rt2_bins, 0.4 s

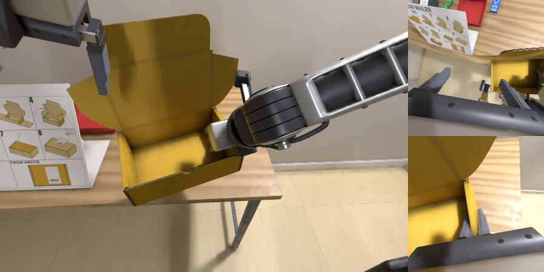R 417 -59 204, 56 18 -81, 31 -95 1, 9. L 346 179 408, 25 27 -93, 6 -96 -27, 110. Base. Head -2 47. Camera 120 -3 532, 68 -3 -73, -4 -100 0

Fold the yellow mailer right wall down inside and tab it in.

0 128 128 128 128 128 128 239 128 128 128 128 128 128 0 131 128 139 128 128
